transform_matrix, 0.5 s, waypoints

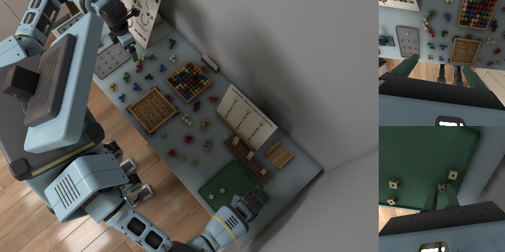R 410 -559 25, -1 -1 -100, 52 -85 0, 23. L 382 193 292, 0 0 -100, 0 -100 0, 110. Base. Camera 215 -527 1310, 17 29 -94, 82 -57 -3
right matrix: 0.852 0.523 -0.010 0.410 0.523 -0.852 -0.011 -0.559 -0.014 0.005 -1.000 0.025; gripper: 0.023
left matrix: 1.000 0.001 0.000 0.382 0.001 -1.000 0.000 0.193 0.000 0.000 -1.000 0.292; gripper: 0.110
base: 0.000 0.000 0.000

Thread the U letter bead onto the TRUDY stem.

right matrix: 0.852 0.523 -0.009 0.409 0.523 -0.852 -0.011 -0.559 -0.014 0.005 -1.000 0.025; gripper: 0.000
left matrix: 1.000 0.001 0.000 0.381 0.001 -1.000 0.000 0.193 0.000 0.000 -1.000 0.292
